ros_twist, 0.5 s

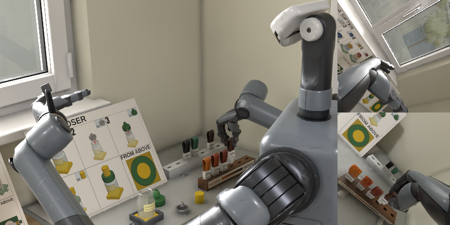R 412 -552 123, -6 -18 -98, 94 -34 1, 8, tips 17 34 123, 25 59 125, 6 58 124, -13 42 57. L 626 45 439, -4 -99 12, -97 7 25, 96, tips 17 13 122, 29 -106 123, 6 -107 125, -18 -107 121. Camera -140 1105 839, 40 -86 -33, -91 -41 -3

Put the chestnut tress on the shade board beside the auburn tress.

right_twist: {linear: {x: -0.002, y: 0.000, z: -0.002}, angular: {x: 0.00, y: 0.00, z: 0.00}}
right_gripper: {position: 0.000}
right_thumb: {thumb_x: 0.000, thumb_y: 0.000, thumb_z: 0.000}
right_index: {index_x: 0.000, index_y: 0.000, index_z: 0.000}
right_middle: {middle_x: 0.000, middle_y: 0.000, middle_z: 0.000}
right_ring: {ring_x: 0.000, ring_y: 0.000, ring_z: 0.000}
left_twist: {linear: {x: 0.000, y: 0.000, z: 0.000}, angular: {x: 0.00, y: 0.00, z: 0.00}}
left_gripper: {position: 0.096}
left_thumb: {thumb_x: 0.000, thumb_y: 0.000, thumb_z: 0.000}
left_index: {index_x: 0.000, index_y: 0.000, index_z: 0.000}
left_middle: {middle_x: 0.000, middle_y: 0.000, middle_z: 0.000}
left_ring: {ring_x: 0.000, ring_y: 0.000, ring_z: 0.000}
